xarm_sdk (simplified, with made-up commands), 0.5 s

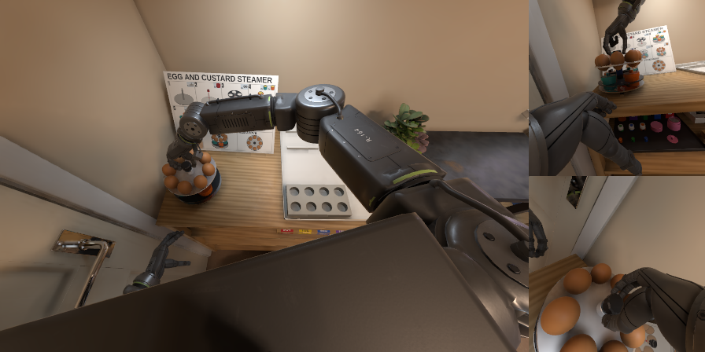R 497 152 136, 0 -3 -100, 17 98 -3, 33, tips 13 17 104, 20 63 105, 4 63 106, -8 35 48, -18 34 43. L 265 218 8, 27 -57 -78, -96 -9 -27, 81, tips 13 10 103, 18 -89 104, 3 -90 105, -11 -90 102, -24 -88 86. Base. Head -15 60. Camera 116 -16 630, 48 -13 -87, -26 -97 0
right.set_servo_cartesian([496.5, 151.9, 136.3, -178.4, 0.4, 170.0])
right.set_gripper_position(353)
right.move_thumb(13.2, 16.9, 104.2)
right.move_index(20.3, 62.9, 105.3)
right.move_middle(4.4, 63.0, 105.5)
right.move_ring(-8.2, 34.8, 48.5)
right.move_little(-18.1, 33.7, 43.3)
left.set_servo_cartesian([264.9, 217.7, 8.3, -161.1, -35.0, -95.7])
left.set_gripper_position(850)
left.move_thumb(12.6, 10.4, 103.3)
left.move_index(17.7, -89.0, 104.3)
left.move_middle(3.3, -89.5, 105.2)
left.move_ring(-10.5, -90.1, 102.1)
left.move_little(-23.7, -87.9, 85.7)
base.move(0.0, 0.0, 0.0)
head.move(-14.9, 60.0)

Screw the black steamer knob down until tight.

right.set_servo_cartesian([496.8, 153.8, 136.6, -179.5, -0.2, 215.9])
right.set_gripper_position(258)
right.move_thumb(12.1, 20.9, 104.2)
right.move_index(20.4, 57.6, 104.8)
right.move_middle(5.4, 58.6, 105.2)
right.move_ring(-8.1, 33.5, 55.7)
right.move_little(-18.1, 32.7, 50.5)
left.set_servo_cartesian([265.1, 217.6, 8.2, -161.1, -35.0, -95.7])
base.move(0.1, 0.1, 0.0)
